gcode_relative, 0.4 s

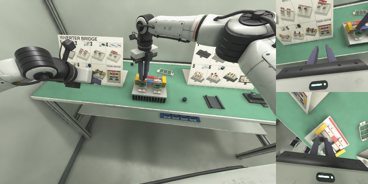R 595 -111 112, 0 0 -100, 43 -90 0, 22. L 548 143 149, 62 -18 -77, -29 -96 0, 32. Base. Camera 148 -12 473, 67 -10 -73, -15 -99 0

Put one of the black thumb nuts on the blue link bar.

T1 G91 G1 X0.0 Y0.0 Z0.7 A0.0 B0.1 C-45.3 S11.8
